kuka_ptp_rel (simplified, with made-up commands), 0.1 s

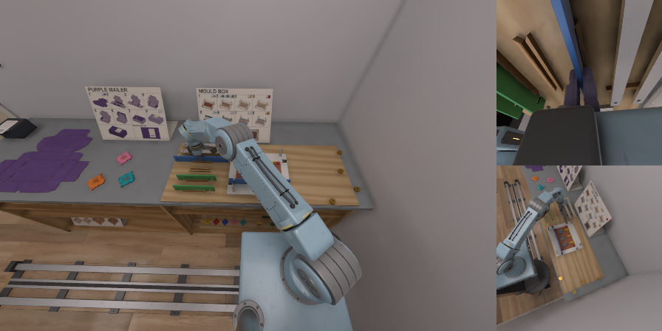R joints -36 70 16 53 -36 68 -58, 573 457 44, 0 0 -100, 100 0 0, 5. Torso joints 523. Base. Head 1 54. Camera 14 186 741, 59 1 -80, 2 -100 0

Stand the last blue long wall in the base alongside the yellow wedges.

PTP_REL {A1 0.01, A2 -0.37, A3 0.00, A4 0.11, A5 -0.02, A6 0.31, A7 -0.13}
GRIP(0.0)
